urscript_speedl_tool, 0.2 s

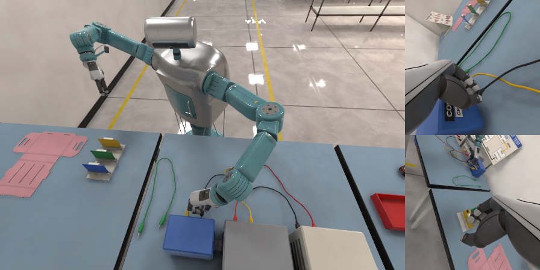R -487 514 718, -9 100 -4, 45 0 -89, 28, tips 15 25 125, 21 68 125, 5 68 126. L -28 677 217, -1 99 -12, 100 0 -8, 8, tips 15 -35 124, 21 -57 126, 4 -58 125. Base. Camera 1556, -3 77 64, 100 4 0

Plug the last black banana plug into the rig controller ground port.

speedl(in_tool([0.000, 0.000, 0.000, 0.00, 0.00, 0.00]), a=5) # right
rq_move(180) # right
set_thumb([0.000, 0.000, 0.000]) # right
set_index([0.000, 0.000, 0.000]) # right
set_middle([0.000, 0.000, 0.000]) # right
speedl(in_tool([-0.030, -0.001, 0.004, 0.00, 0.00, 0.00]), a=5) # left
rq_move(255) # left
set_thumb([0.000, 0.000, 0.000]) # left
set_index([0.000, 0.000, 0.000]) # left
set_middle([0.000, 0.000, 0.000]) # left
set_base([0.000, 0.000, 0.00])
